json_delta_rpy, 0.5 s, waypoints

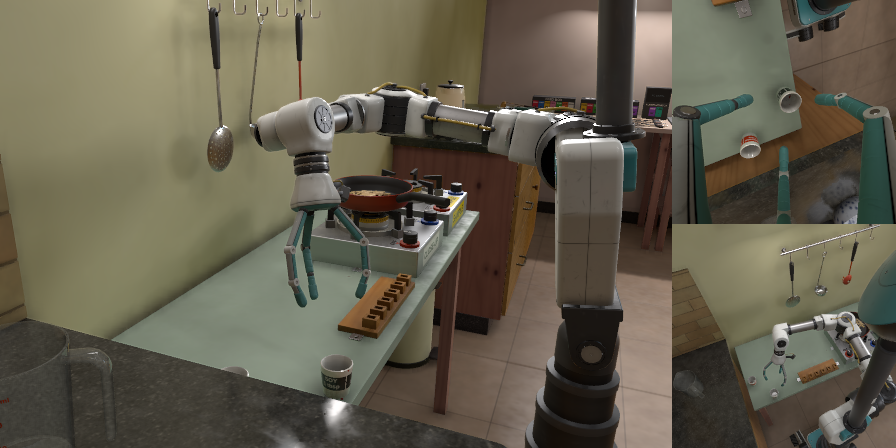R 436 160 932, -22 28 -93, -61 70 36, 100, tips 0 -56 200, 49 28 200, -49 28 199. Camera 142 1017 1357, 29 -90 -31, -95 -31 1

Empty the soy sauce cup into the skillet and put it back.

{"arm": {"position": {"x": 3.6, "y": -3.8, "z": 6.2}, "rotation": {"roll": -0.2, "pitch": 0.1, "yaw": 0.0}, "thumb": {"thumb_x": 0.0, "thumb_y": 0.1, "thumb_z": -0.1}, "index": {"index_x": 0.0, "index_y": 0.1, "index_z": -0.1}, "middle": {"middle_x": 0.6, "middle_y": -0.3, "middle_z": 0.2}}}
